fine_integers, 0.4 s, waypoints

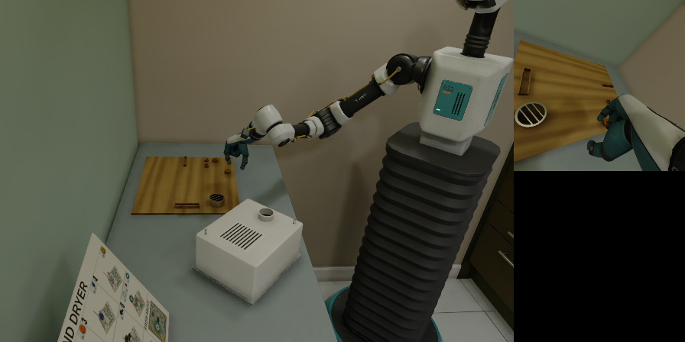R 401 -561 107, 0 0 -100, 10 -99 0, 25, tips 15 19 125, 15 74 125, 6 43 74, -10 40 66, -22 39 60. Base. Camera 1351 229 761, -71 -52 -48, -62 78 8
40092,-56130,10713,31359,1575,21,2502,1495,1858,12470,1511,7391,12541,581,4330,7383,-1003,3992,6598,-2159,3901,5961,0,0,0

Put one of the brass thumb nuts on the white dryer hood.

35397,-62895,7366,31016,-4648,-38,52,1611,4117,11986,1759,5142,12035,583,4325,7131,-1003,4012,6360,-2146,3902,5728,4,7,-1
